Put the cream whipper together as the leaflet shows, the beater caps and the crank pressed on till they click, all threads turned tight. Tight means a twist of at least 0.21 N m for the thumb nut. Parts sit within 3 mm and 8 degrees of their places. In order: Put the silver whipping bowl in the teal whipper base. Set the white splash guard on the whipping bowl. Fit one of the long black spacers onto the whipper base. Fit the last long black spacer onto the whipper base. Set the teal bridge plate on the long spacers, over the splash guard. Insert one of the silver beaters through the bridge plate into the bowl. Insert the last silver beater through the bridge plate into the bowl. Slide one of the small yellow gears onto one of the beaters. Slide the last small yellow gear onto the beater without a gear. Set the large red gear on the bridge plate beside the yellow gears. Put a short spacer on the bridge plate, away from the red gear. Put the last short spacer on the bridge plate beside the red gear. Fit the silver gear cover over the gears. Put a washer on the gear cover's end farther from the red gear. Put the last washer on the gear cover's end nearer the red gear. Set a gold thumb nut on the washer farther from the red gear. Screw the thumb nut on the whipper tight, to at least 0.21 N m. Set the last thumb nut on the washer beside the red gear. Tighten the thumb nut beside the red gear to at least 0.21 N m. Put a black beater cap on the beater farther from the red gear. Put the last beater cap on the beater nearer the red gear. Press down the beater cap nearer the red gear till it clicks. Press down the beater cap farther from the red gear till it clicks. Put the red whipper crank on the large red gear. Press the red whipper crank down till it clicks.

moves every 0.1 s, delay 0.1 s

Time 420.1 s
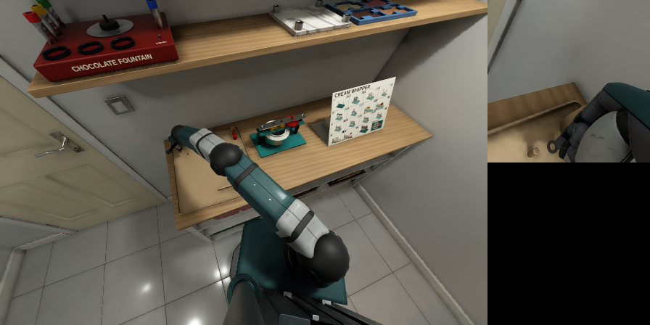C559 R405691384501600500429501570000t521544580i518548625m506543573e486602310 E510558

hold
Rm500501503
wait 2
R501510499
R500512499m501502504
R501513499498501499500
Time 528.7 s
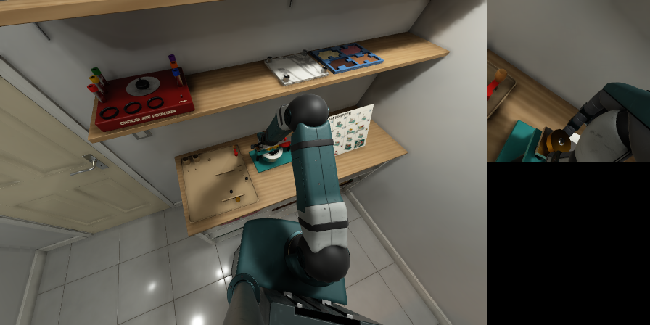C559 R522700396500600500487500599014t517527625i515567625m507544570e536572322 E510558

Rt487501499i511499499
Rt483505500i515495500
Rt485508500i513493500
Rt495510500i505491500
Rt506514499i496487498
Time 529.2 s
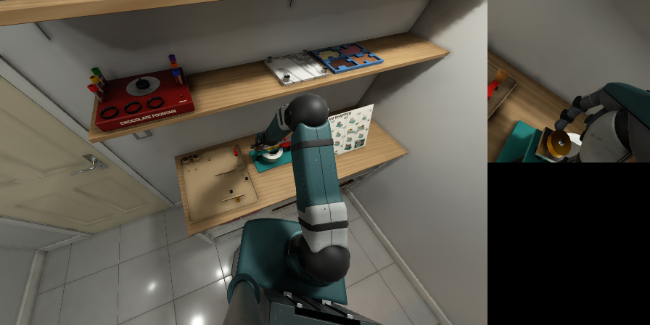C559 R522700396500600500487500599012t500528625i530565625m507544570e536572322 E510558

Rt513516498i492484496
Rt514510499
Ri493487495
Rt513509498i492487495
Rt513510497i491487494
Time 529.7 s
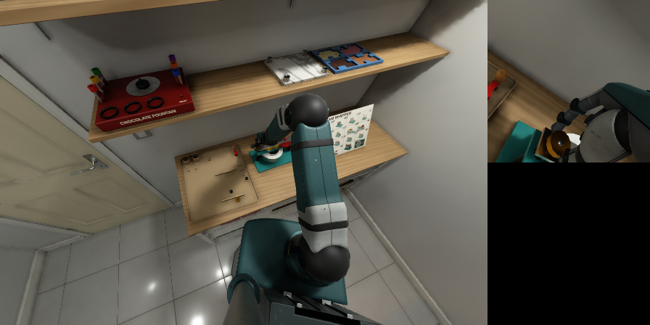C559 R522699397500600500487500599003t503535625i530561626m507544570e536572322 E510558

Rt514512496
Rt514513495i493485494
Rt513515494i494484494
Rt512517494i495484494
Rt510518494
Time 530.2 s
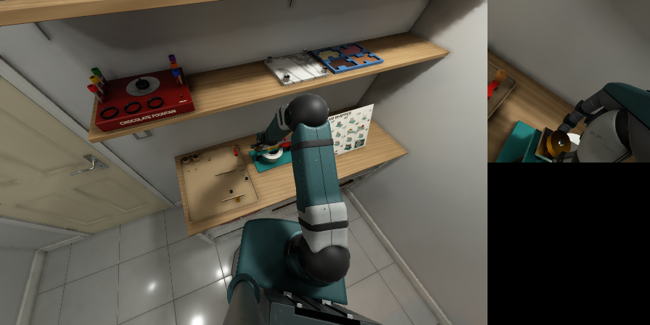C559 R522700397500600500487500599011t510529625i520565626m507544570e536572322 E510558

Rt504500500i497501500
Rt503497500i499503500
Rt502496500i499505500
Rt498497499i502503499
Rt491500499i509501499
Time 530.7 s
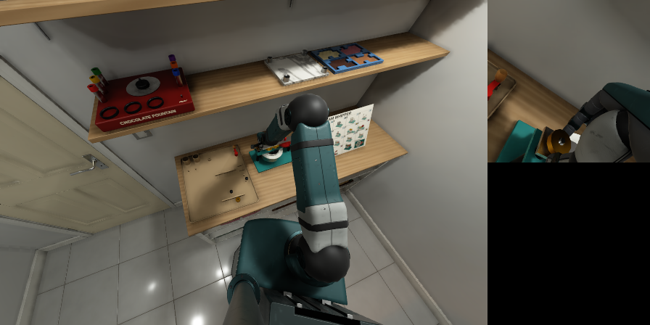C559 R522700396500600500487500599016t516525625i515568625m507544570e536572322 E510558

Rt484504500i514496500
Rt484508500i515493500
Rt491509500i508491500
Rt502512499i499489498
Rt511515498i493485496
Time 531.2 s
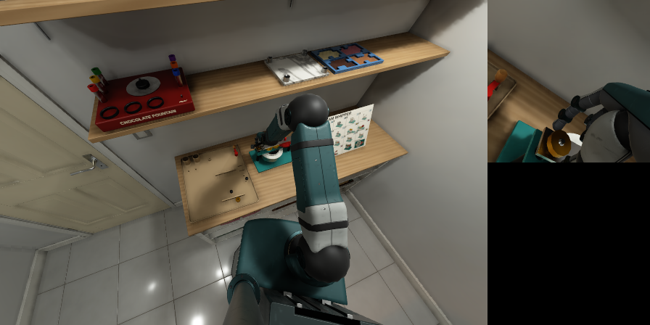C559 R522700397500600500487500599008t499531624i532564625m507544570e536572322 E510558

Rt512515498i491483495
Rt514509499i493487496
Ri493487495
Rt514510497i492486494
Rt514511496i492486494
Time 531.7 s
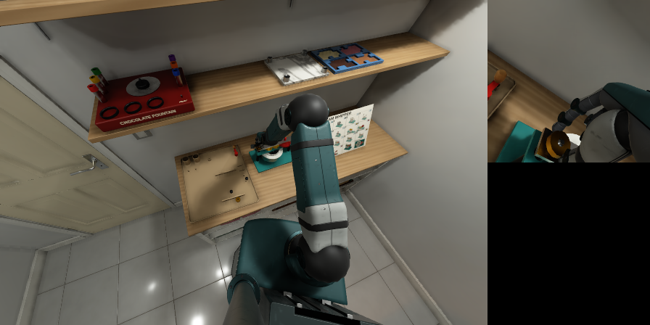C559 R522699397500600500487500599003t503535624i529562626m507544570e536572322 E510558

Rt514512496i492486494
Rt514514495i494485494
Rt513515495i495484494
Rt512517494
hold
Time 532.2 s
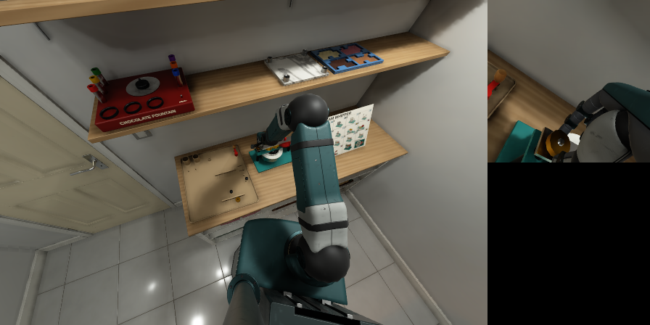C559 R522700397500600500487500599010t511530625i519565625m507544570e536572322 E510558

Rt504498500i498502500
Rt503495500i499505500
Rt501495500
Rt495497500i506502500
Rt486502500i512498500
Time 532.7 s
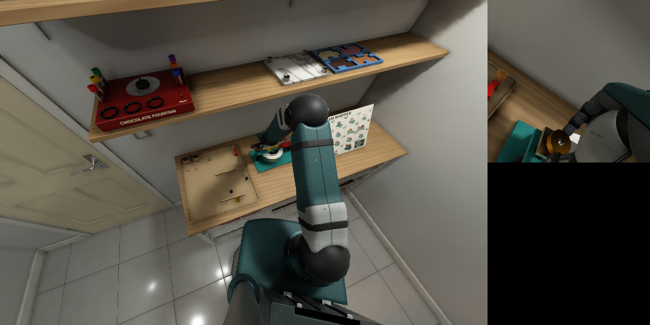C559 R522700396500600500487500599017t516525625i515569625m507544570e536572322 E510558

Rt483507500i515494500
Rt487509499i511492499
Rt497511499i503490499
Rt508514499i496486497
Rt513516498i492483495
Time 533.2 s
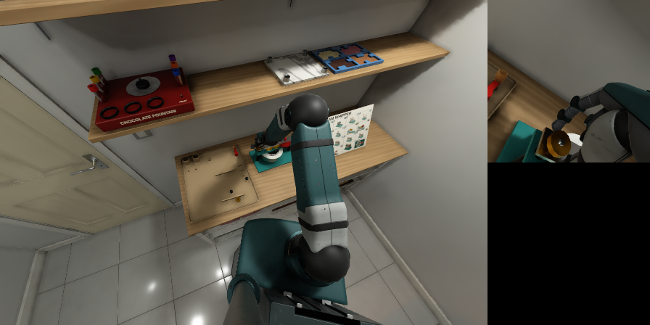C559 R522700397500600500487500599006t499533624i532563625m507544570e536572322 E510558

Rt514509499i492486495
hold
Rt513508498i491486495
Rt513510497i492486494
Rt514511496i492486494
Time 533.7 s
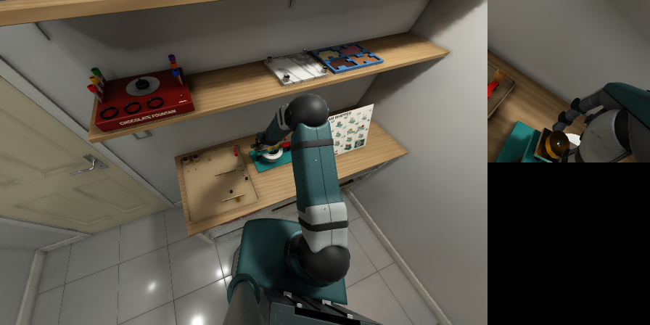C559 R522699397500600500487500599004t504535625i528562626m507544570e536572322 E510558

Rt514513495
Rt514514495i494484494
Rt513515494
hold
Rt506498500i498501500
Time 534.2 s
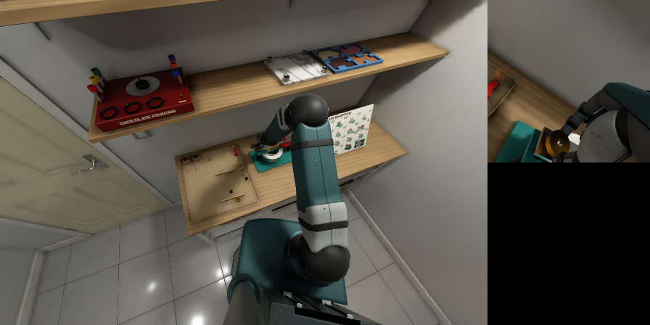C559 R522700397500600500487500599010t511530624i517565625m507544570e536572322 E510558

Rt505495500i499505500
Rt504495500i499505500
Rt498497500i503503500
Rt489500500i510500500
Rt484505500i515495500
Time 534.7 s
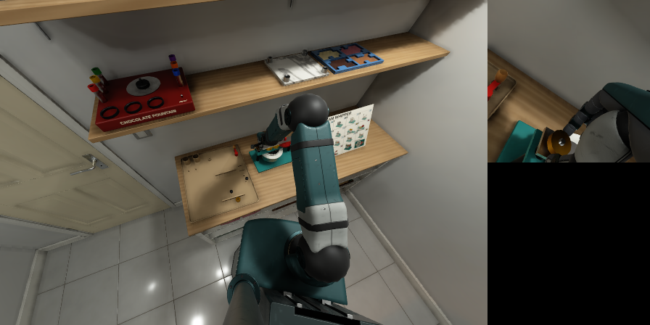C559 R522700397500600500487500599017t516525624i515570625m507544570e536572322 E510558

Rt485508500i515493500
Rt493510500i507491499
Rt504513499i498488497
Rt512516498i492484495
Rt514510499i491486496
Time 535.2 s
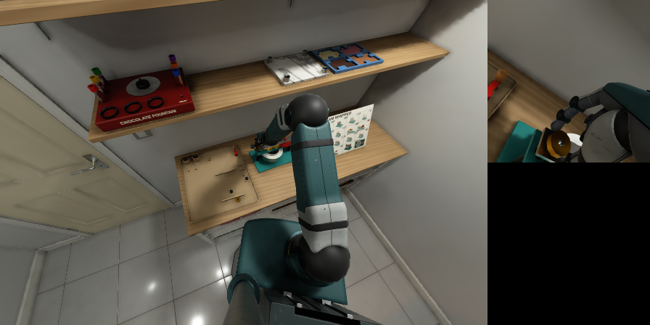C559 R522700397500600500487500599003t500535624i532562625m507544570e536572322 E510558

Rt513508499
Rt513508498i492486495
Rt513510497i493486494
Rt514511496i493485494
Rt514512496i492485494
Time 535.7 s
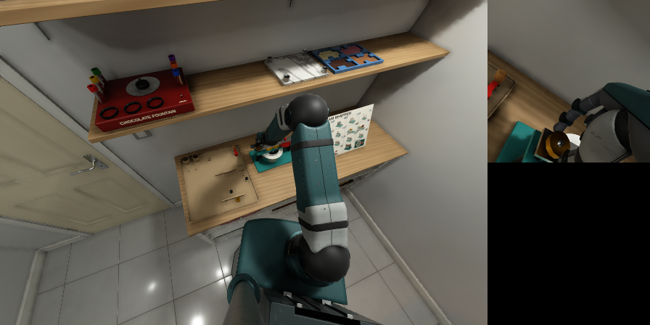C559 R522700397500600500487500599005t504534624i527563626m507544570e536572322 E510558

Rt515513495
Ri495484494
Rt513516495
Rt508498500i497501500
Rt507496500i498504500
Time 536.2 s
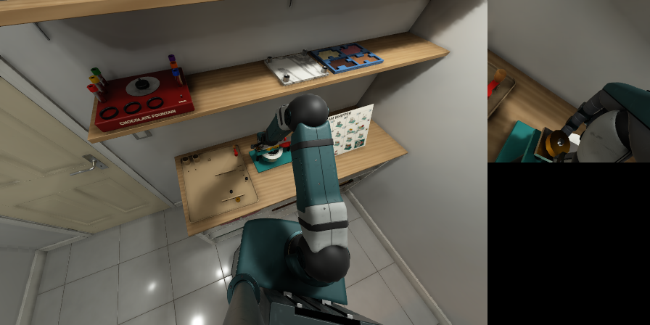C559 R522700397500600500487500599009t510530624i517564625m507544570e536572322 E510558

Rt507494500i498506500
Rt502496500i500504499
Rt493499500i507501500
Rt486503500i514497500
Rt484507500i516493500
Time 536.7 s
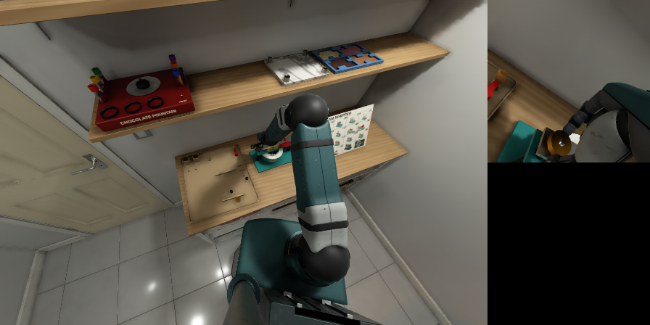C559 R522700396500600500487500599018t514524624i517570625m507544570e536572322 E510558

Rt489509500i510492500
Rt499511500i501489499
Rt509515498i494485496
Rt513516497i491483494
Rt514509499i492487495
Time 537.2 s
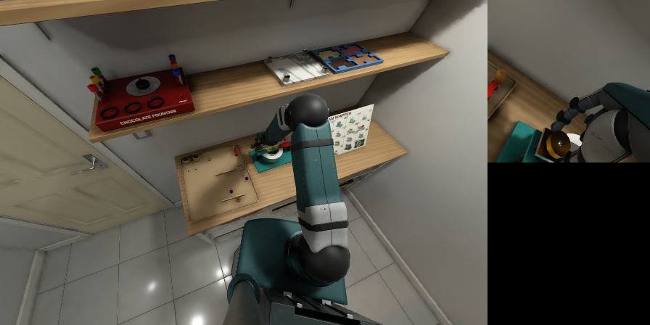C559 R522700397500600500487500599002t501535624i531561625m507544570e536572322 E510558

R500500499t513508499i492487495
Rt514509498i492487495
Rt514510497i492486494
Rt515511496i492486494
Rt516513496
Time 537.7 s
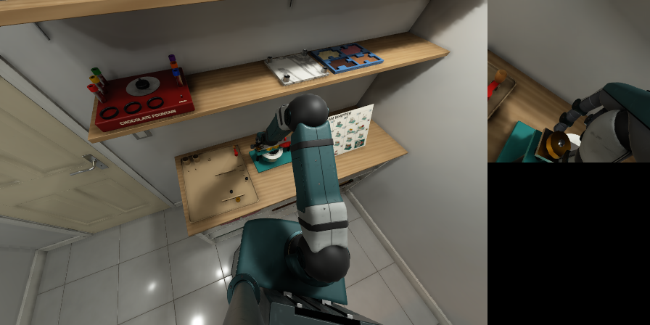C559 R522700397500600500487500599005t503534624i526563626m507544570e536572322 E510558

Rt516514495i495485494
Rt515515495
R501500499i498484495
Rt510496501i497502500
Rt509494501i497505500
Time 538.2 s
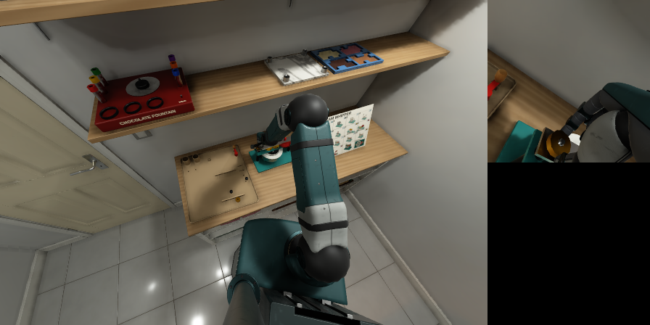C559 R522700397500600500487500599009t508531623i517564625m507544570e536572322 E510558

Rt508494501i498505500
Rt499497500i504503500
Rt489501500i511499500
Rt484506500i516494500
Rt486508500i514492500
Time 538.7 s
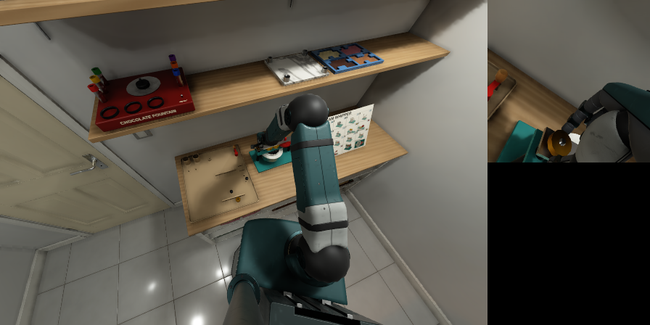C559 R522700396500600500487500599018t511525625i520570625m507544570e536572322 E510558

Rt495510499i505491499
Rt506513499i496487497
Rt512516498i491484495
Rt514509499i492486495
Ri492487495
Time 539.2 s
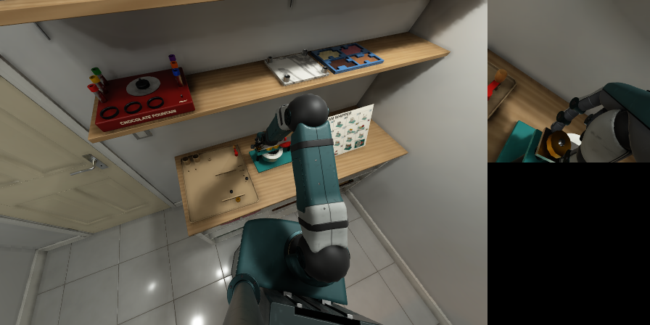C559 R522700397500600500487500599001t502536624i531560625m507544570e536572322 E510558

Rt513509498
Rt514510497i492487494
Rt515511496i492487494
Rt516512496i492486494
Rt516513495i493485494
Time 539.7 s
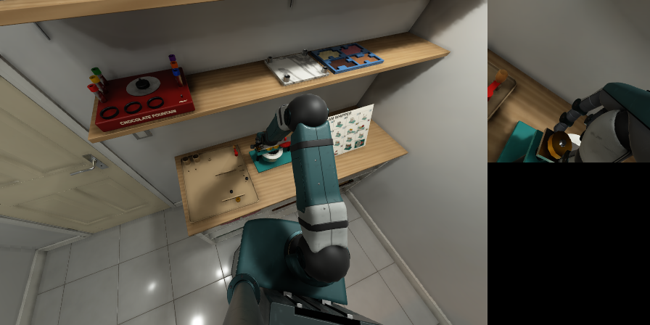C559 R522700396500600500487500599005t503534624i526563625m507544570e536572322 E510558

Rt517514495i495485494
hold
Rt512515496i499485495
Rt511507498i498492497
Rt511497500i497502499
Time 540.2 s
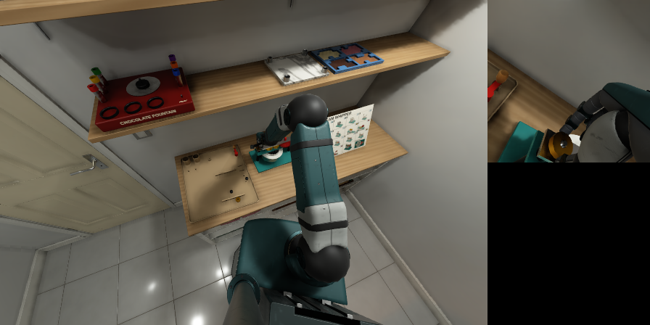C559 R522700396500600500486500599010t506530623i518565625m507544570e536572322 E510558

Rt511494501i496505500
hold
Rt502498500
Ri500501500
Ri501501500
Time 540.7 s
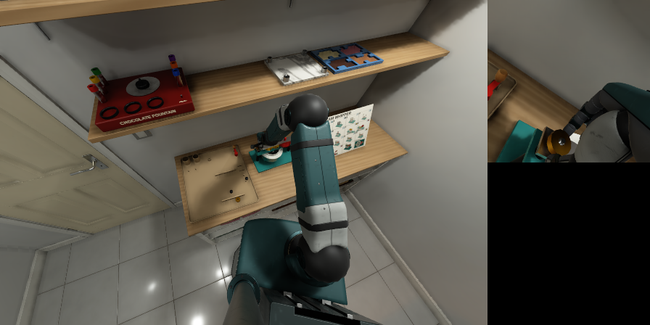C559 R522700396500600500487500599018t517524624i514570625m507544570e536572322 E510558

Ri501500500
Rm500499503
Rt499499501m499499504
hold
R500491500
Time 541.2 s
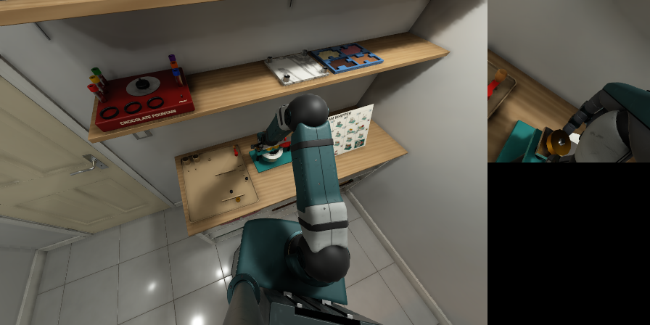C559 R522700397500600500487500599018t516524624i515570625m507543573e536572322 E510558

R500481500
R500483500
R500492499
hold
hold
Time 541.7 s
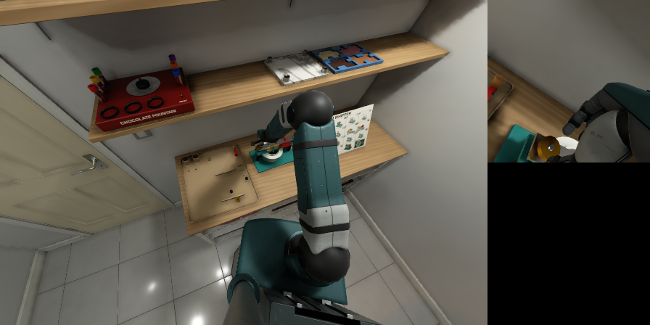C559 R522694397500600500487500599019t515523625i516570625m506543574e536568320 E510558

hold
Rt500498500i500504501m500500502
Rt500488502i500511502m500500515
Rt500477501i502524501m499517538
Rt500474500i506529499m499549547
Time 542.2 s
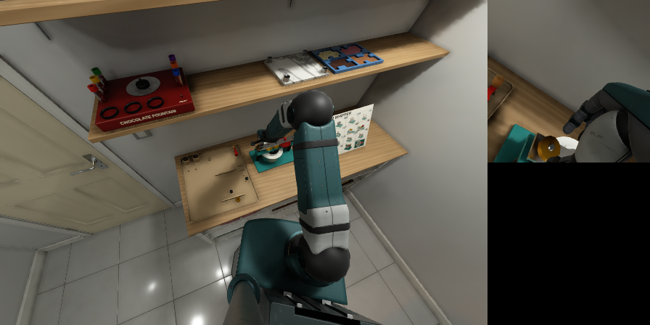C559 R522694396500600500487500599024t515520625i516575626m506542578e536568320 E510558

Rt500476497i506520498m500559534
Rt500485497i506511498m502546513
Ri503504499m502523501
Rm501508499
Rt500504501i501498500m500498499
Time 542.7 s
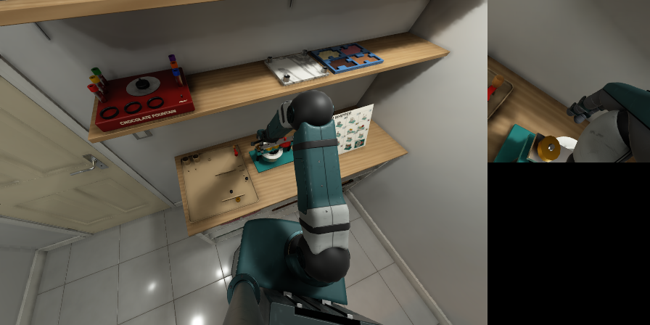C559 R522694396500600500487500599096t515489623i523603625m506604626e536568320 E510558

R499501501498496497500t500511501i501488500m500489499
R498502501497490493500t500515501i500487501m500489500
R498502501496487491500t500512500i500489500m500488500
R497501501496486491500t500510500i500488500m500488500
R497501501496486491500t500512500i500489500m500488500
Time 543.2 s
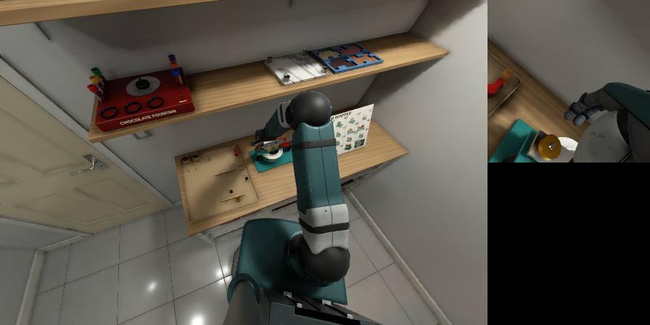C559 R522695397509600497476505597075t515503625i524591626m506594625e536569320 E510558

R497501500496486491500t500513500i500489500m500488500
R497501500496486492500t500511500i500489500m500488500
R497502500496486492500t500508500i500495500m500493500
R498502501497491495500t500502500i500495500m500495500
R500501500499496498500t500503500m500497500
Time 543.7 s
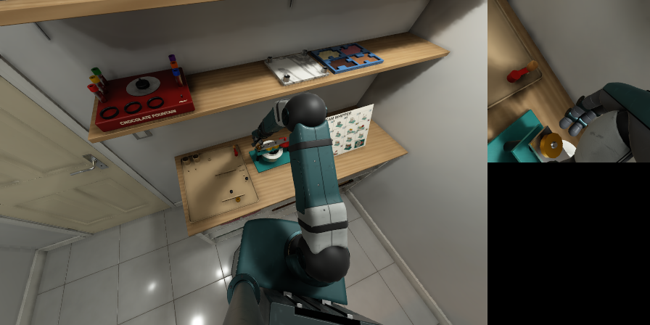C559 R521695397526596494453518586041t515518625i524574626m506575625e534571321 E510558

R500499500t500504499i500495499m500497499
Rt500502500i500499500m500499500
R500500500i500501500
R500504500
R500509500i500501500
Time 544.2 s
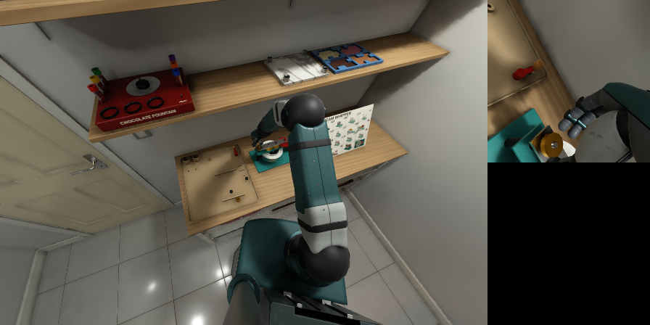C559 R521695397528596494450520584035t515522624i524571625m506573625e534571322 E510558

R500510500
R501509500
R501505500
hold
hold
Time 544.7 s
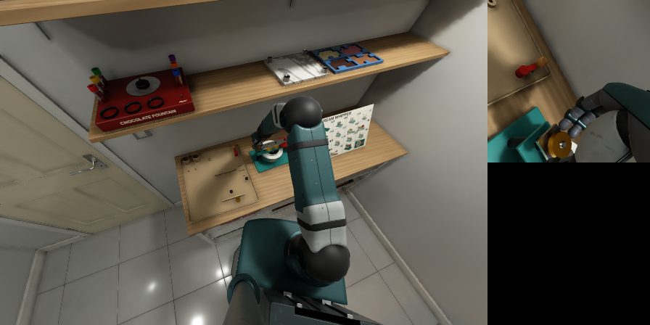C559 R521700397528596494450520585036t515521625i524572626m506573625e533574323 E510558

Rt500504500i500496500m500496500
R500500500t500506500i500495500m500495500
Ri500495500m500495500
Rt500505500i500494500m500495500
Rt500500499i500494500m500495500
Ri500496500m500495500
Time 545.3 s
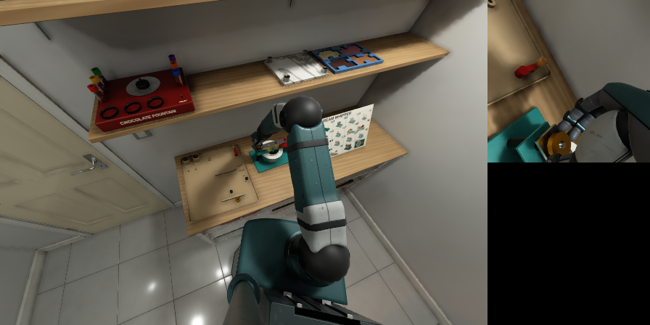C559 R521700397528596494450520585027t515525625i524568626m506567625e533574323 E510558

Ri500499499m500495500
Rm500495500
Rt500503500i500495499m500499499
Rt501510499i499491499m500497498
Rt501516496i499488497m500493496
Rt501518495i498487497m500492497
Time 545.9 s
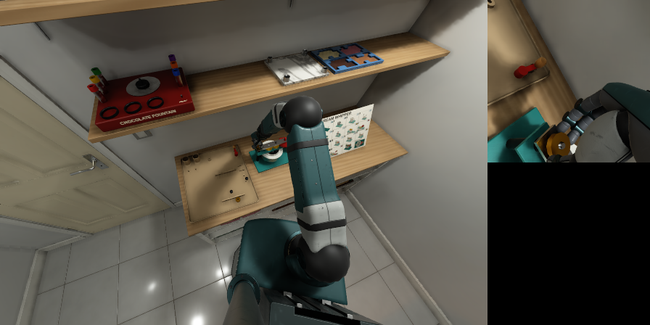C559 R521699397528596494450519585025t515525624i524567626m506562625e533574323 E510558

Rt502519495i498486496m499491497
hold
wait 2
R500502499497500500500t502522493i498484495m500491496
R500503500494500499500t504534486i497477492m500485493
R500504500492500499500t505539483i497475490m500483491
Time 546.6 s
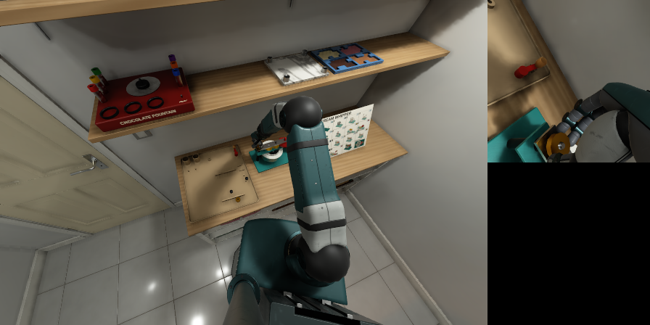C559 R521699397528596492451521584022t515526624i524566626m506560625e533574323 E510558

R500505500493500499500t505540482i496474490m499483491
R500507497495500499500t505531486i496476491
R500506496t506532485m498484491
Rt507532484
hold
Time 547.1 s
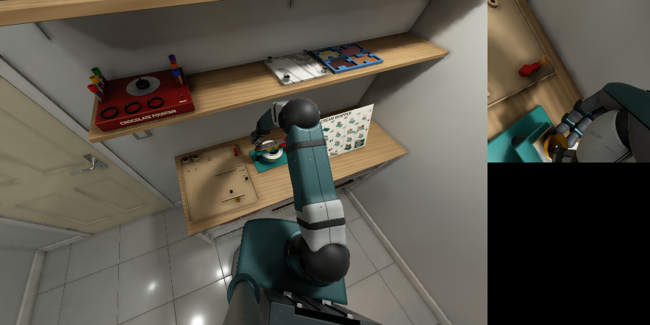C559 R521699398528595485452527583012t514534623i525564626m508558624e533576324 E510558

hold
hold
R500506495498505502500
R501506496498511504500
R501506496498513505500
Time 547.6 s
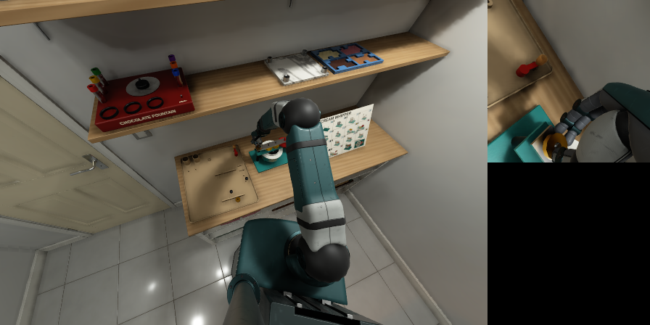C559 R521699398525595483456527586012t514534622i526563626m510558624e533576324 E510558

R501506496498514505500
R501506496498514505500
R501506496498514505500
R500506496499509503500
hold
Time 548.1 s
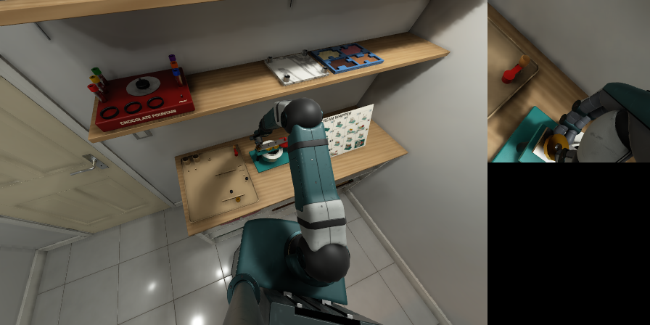C559 R522699398512596476476526593009t510535622i526559625m510559624e535576325 E510558

hold
R500506496499507503500
R500506497499513505500
R501506497499515506500t512532484m495483491
R501506497499515506500
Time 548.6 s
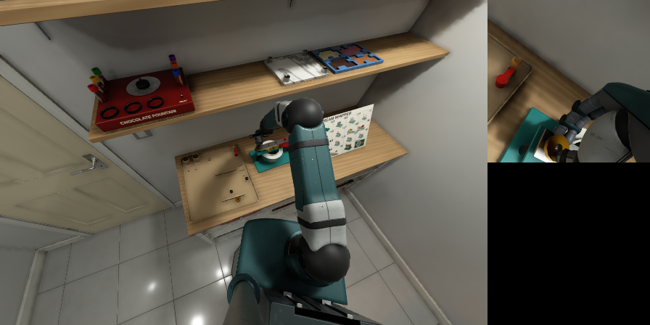C559 R522699398504597475486526596009t508535622i525558625m510559624e535576325 E510558

R501506497499515506500
R500506497499515506500t515532484m495482491
hold
R499506497500504502500
R498506497
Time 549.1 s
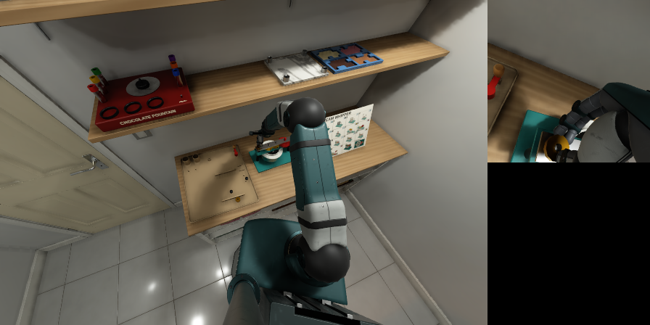C559 R522699398491596474504527596009t508535622i526558625m510559624e536576325 E510558

hold
Rt516532484
R498506497500505502500
R499506497499510504500
R499506497499512505500
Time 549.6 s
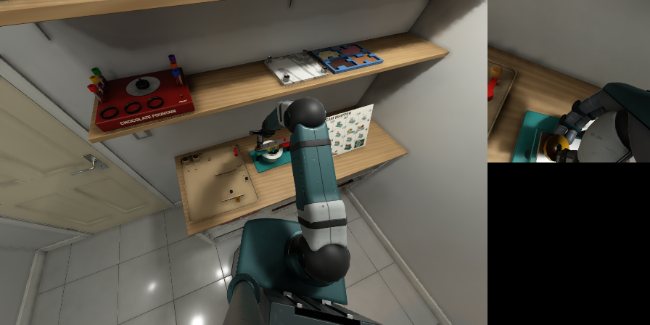C559 R522699398488596474509527596009t508535622i526559625m510559624e537576325 E510558

R499506497500512505500t517533484
R498506497500512505500
R498506497500513505500t511531485m495483492
R498507497500513505500
R499507497499512505500
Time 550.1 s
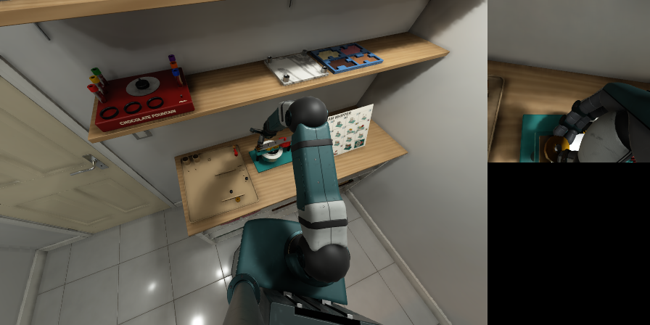C559 R522699398475594477526529592008t506535621i525558625m510559624e537575325 E510558

R499507497499508503500
hold
hold
R500500500500500500500
hold
